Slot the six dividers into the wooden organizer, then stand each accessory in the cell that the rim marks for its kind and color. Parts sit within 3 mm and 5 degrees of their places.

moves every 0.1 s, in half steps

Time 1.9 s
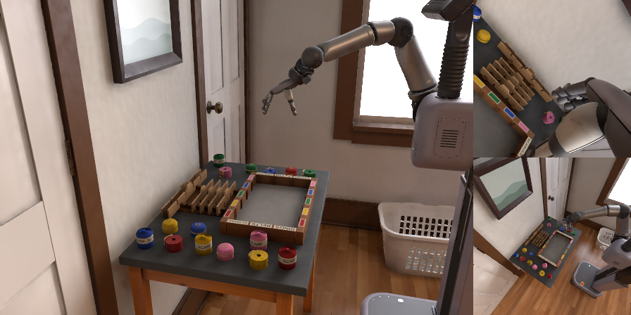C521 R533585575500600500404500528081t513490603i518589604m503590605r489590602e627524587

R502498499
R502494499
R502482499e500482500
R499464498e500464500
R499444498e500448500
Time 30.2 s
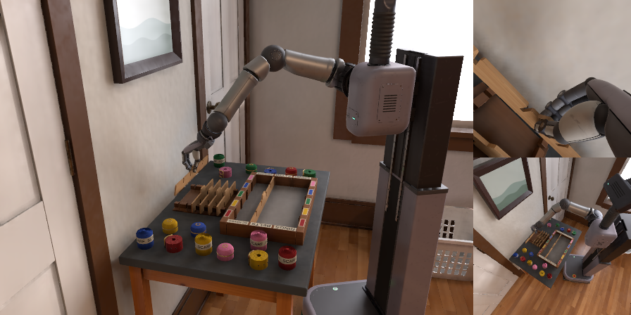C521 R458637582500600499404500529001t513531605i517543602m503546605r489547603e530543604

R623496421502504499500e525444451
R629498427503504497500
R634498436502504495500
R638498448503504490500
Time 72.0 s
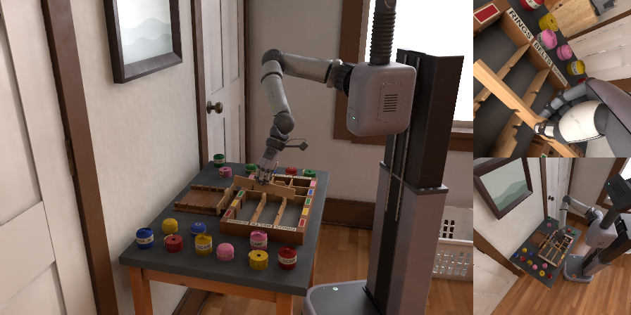C521 R522639554488597523452515413000t512530606i518541601m504545605r490545601e532551628

R547538490506486500500
R525524493
hold
R504502499
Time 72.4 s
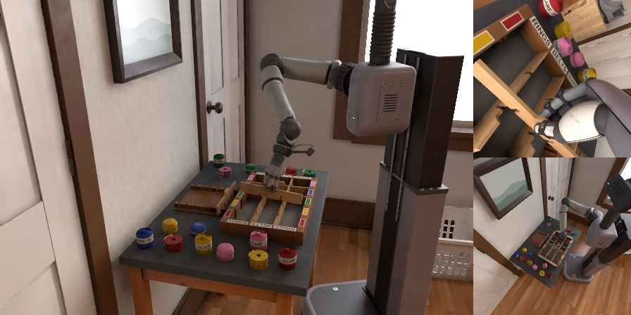C521 R527643553487596524456516412000t512530606i518541601m504545605r490545601e530554624

hold
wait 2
R499500498502496493500
R499502498502492487500
R499508498
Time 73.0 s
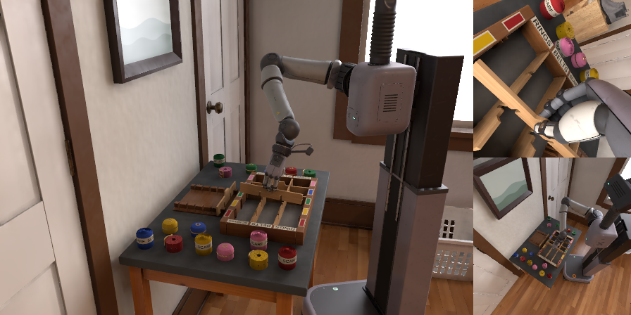C521 R527644554489596524458518411000t512530606i518541601m504545605r490545601e530553624

R501512497
R501518497502498499500
R504520499
R504522499501500504500
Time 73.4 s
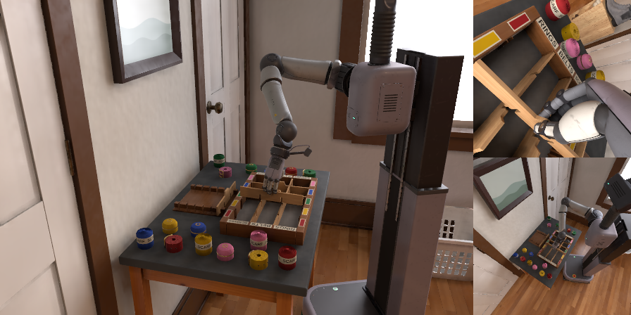C521 R527646553491596525460519410000t512530606i518541601m504545605r490545601e530554623

R504522499502500506500
R505516496
R508508497
R508504497500500500500
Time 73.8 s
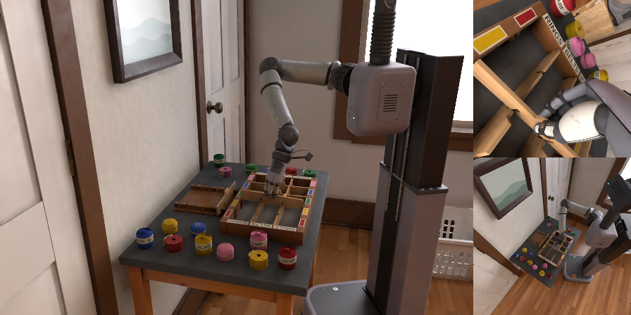C521 R527649553489596526460519411000t512530606i518541601m504545605r490545601e529557622

R504504499499500496500
R500508500497500491500
R497510499495500487500
hold
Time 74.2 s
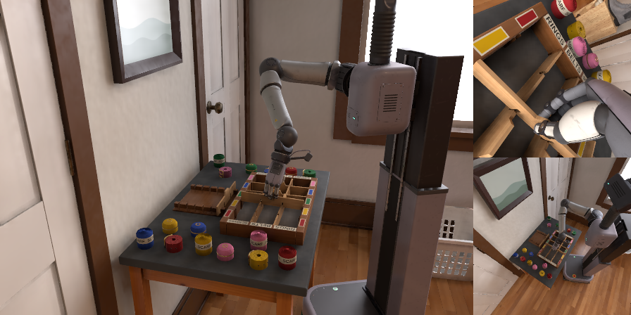C521 R527650553493597524460520410000t512530606i518541601m504545605r490545601e529557623

hold
R502500499
hold
hold
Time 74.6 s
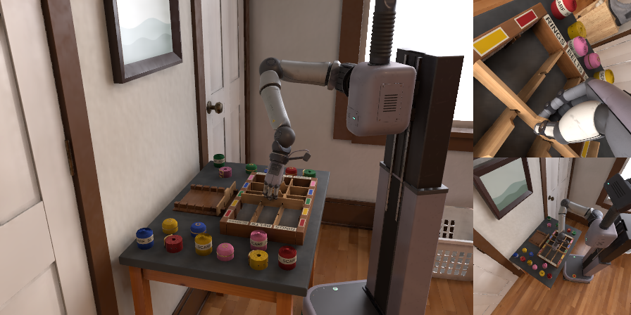C521 R527651553495597523461520410000t512530606i518541601m504545605r490545601e529557623

hold
R499502498499500496500
R497504499497500492500
R496504499
R494504502
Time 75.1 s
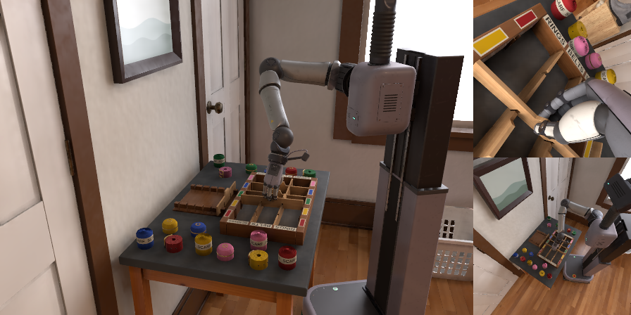C521 R527652553498597522462520410000t512530606i518541601m504545605r490545601e530557623

R496506501503500501500
R500508500503500508500
R502510499504500511500
R504510499504500511500
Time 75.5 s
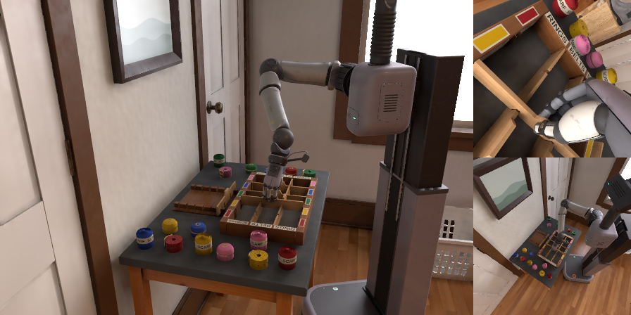C521 R527653553496597523461520410000t513530606i518541601m504545605r490545601e529559623

R506508498
hold
R503506497499500498500
R501508497498500494500
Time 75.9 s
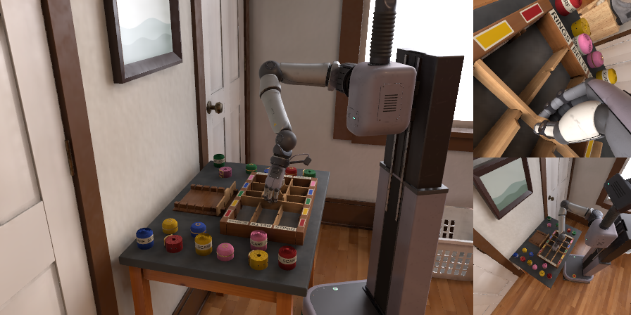C521 R527654553493597525461520410000t512530606i518541601m504545605r490545601e529560622

R499510498497500492500
R500508500497500492500
R500508500
R500508500500500500500
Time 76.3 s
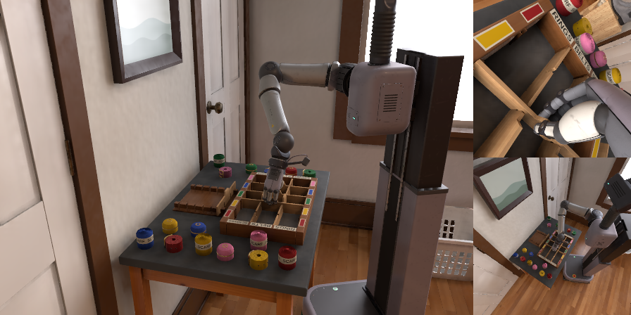C521 R527656553497597523461520410000t512530606i518541601m504545605r490545601e529561622

R500510500
R499510498501500504500
hold
R502504499
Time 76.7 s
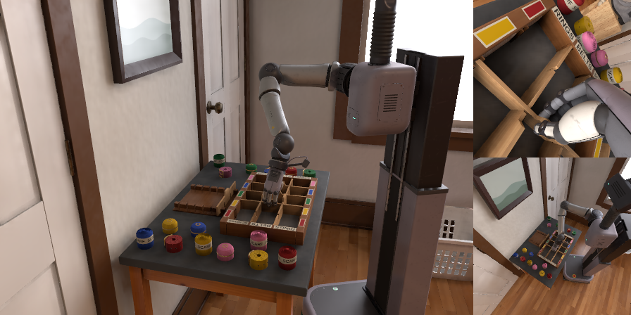C521 R527657553495597524461520410000t512530606i518541601m504545605r490545601e529562622

hold
hold
Rt502514496i499496499m500501501r499501501
R502500499t501505499i500499500m500501500r500501500
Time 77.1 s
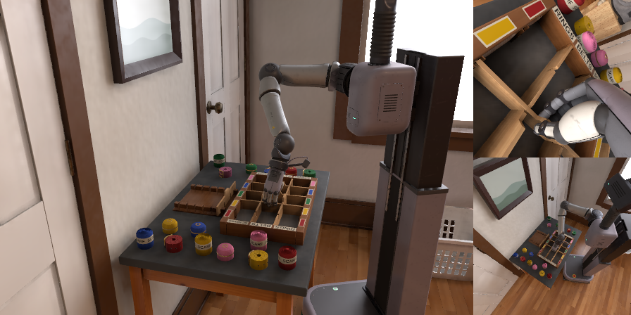C521 R527657553495597524461520410001t512530606i518541601m504545605r490545602e529562622

Rt500499500i500501500
R500496500t500498500i500501500m500502500r500501499
R500484500t500497500i500502500m500503500r500503500
R502466499t500496500i501504500m500505500r500505500
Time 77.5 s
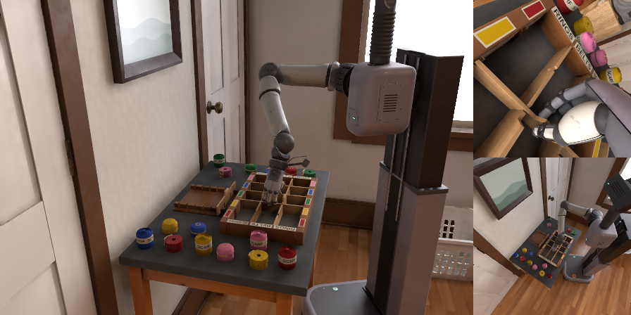C521 R527656553495597524461520410006t512527606i518543601m504548605r490548601e529562622

R502442499
R496426501500502500500t501496499i500505501m500503500r500503500
R469432515498514501500t501499499i499505503m500502500r500502501
R438450530496528501500t501501499r500502501
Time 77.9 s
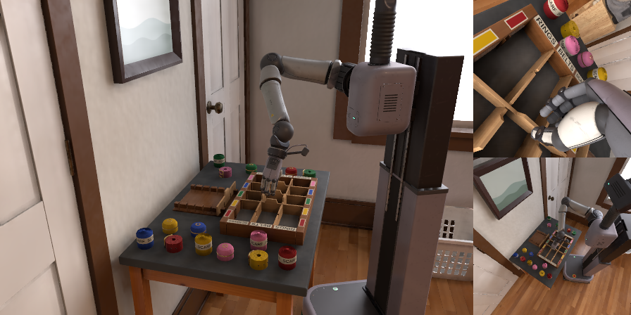C521 R525645555496597523458519411014t513524605i519549603m504552605r490552602e530553624

R422474538493550505500i499503502
R419490541489568506500i499502501
R425498539488578508500t500501500
R427502538486584509500i500501501
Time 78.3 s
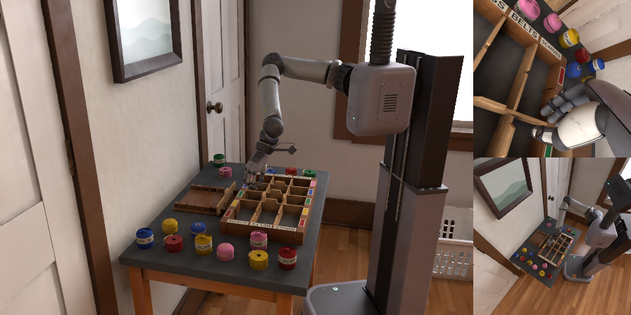C521 R512644561501598518428513432014t513525605i517552605m504552605r490553602e532554631

R428502536486586509500
R428504536486586509500e502540512
R428504536488586508500
R430504537488586508500
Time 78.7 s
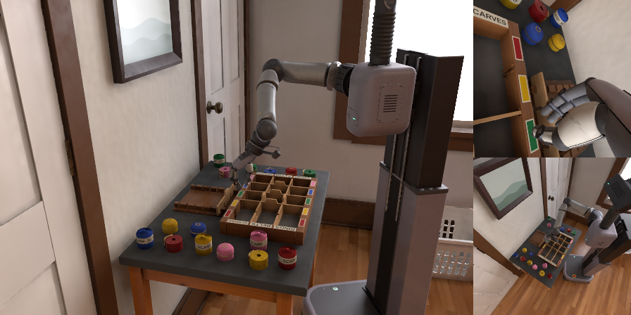C521 R500644567503599510404506473014t513525605i518552605m504552605r490553602e533560634

R430502537488586508500
R434502536486584509500
R443502531488572508500
R455502524492556507500
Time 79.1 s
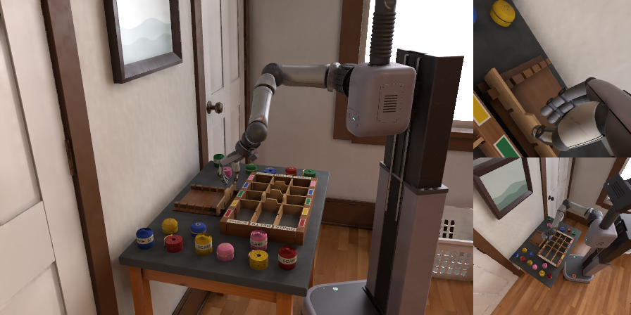C521 R489645572502600501402501518014t513525605i518552605m504552605r490553602e532564632

R473500514496534506500
hold
hold
R500498500500502500500
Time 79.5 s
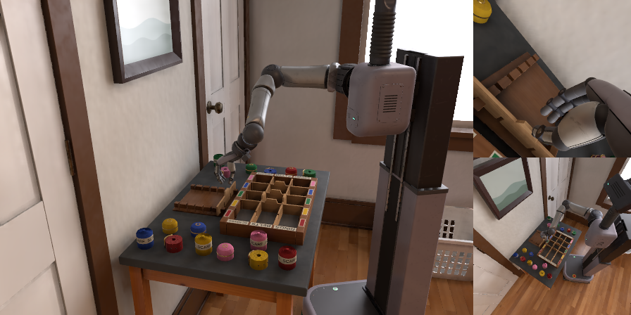C521 R486645574500600500404500528014t513525605i518552605m504552605r490553602e531565630

hold
hold
hold
R503516497
R503534497e497524492
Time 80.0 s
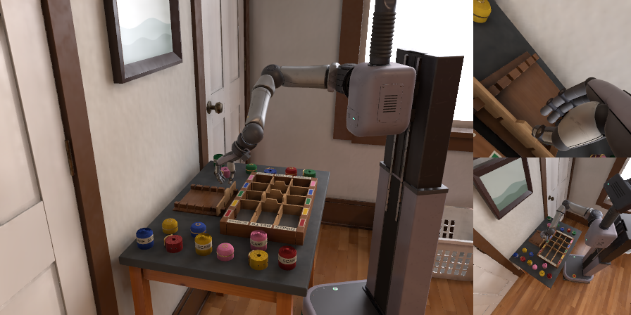C521 R486645574500600500404500529014t513525605i518552605m504552605r490553602e531565630

R503552497e499538490
R503558497e497536484
R501550497e497528484
R504542499e497522486
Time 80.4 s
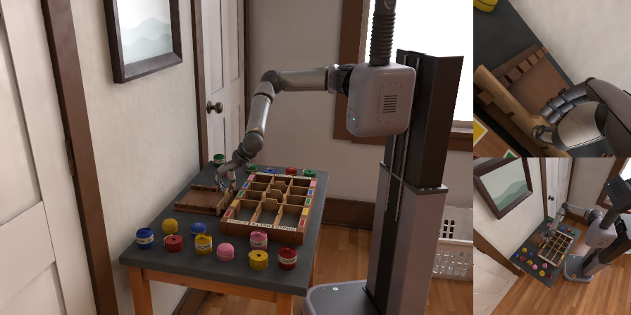C521 R487654573500600500404500528014t513525605i518552605m504552605r490553602e531570628

R502524499e500518494
hold
hold
hold
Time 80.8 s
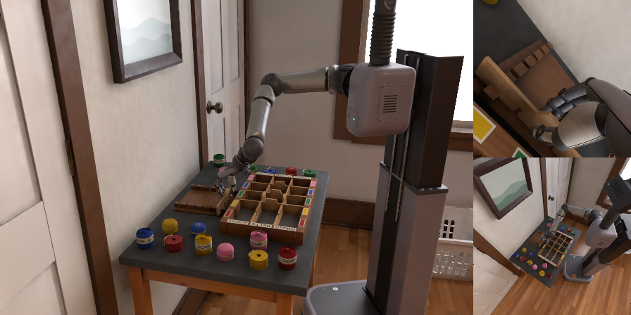C521 R487658574500600500404500528014t513525605i518552605m504552605r490553602e531572627

hold
Rt500507500i500494500m500494501r499494500
Rt501512498i499486494
Ri499486495
Rt501508498
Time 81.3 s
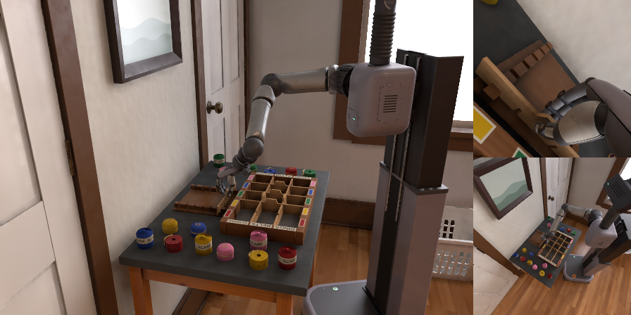C521 R487658574500600500404500528002t513531605i517545603m504547606r489547602e531572627

Rt502513496i499487493
Rt502515495
Ri498487493
Ri494488493
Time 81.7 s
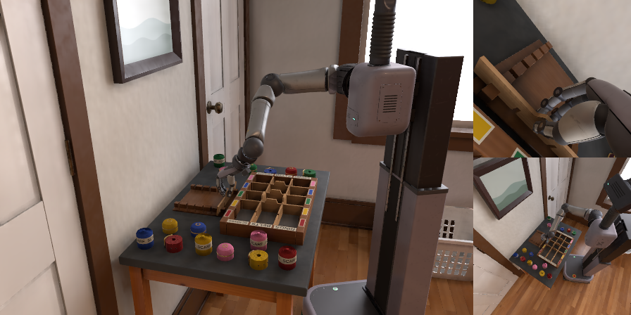C521 R486658574500600500404500529001t514531605i522543603m504546606r489547602e531572627

hold
hold
R502486499
R502468499
